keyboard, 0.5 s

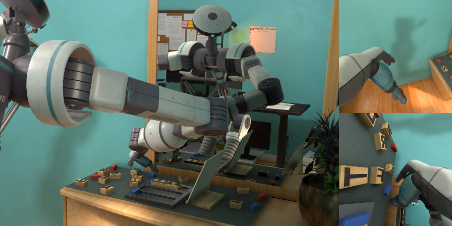R -74 587 1872, 55 71 45, -62 -1 78, 39, tips 21 17 153, 22 98 155, 8 54 93. L -597 164 1883, 0 100 0, -25 0 -97, 119, tips 22 14 152, 30 -130 154, 6 -130 154. Camera 649, 1 17 98, 100 -3 0

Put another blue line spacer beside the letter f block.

R> a1 f16 s1 x8 thumb 0 6 0 index 0 -5 0
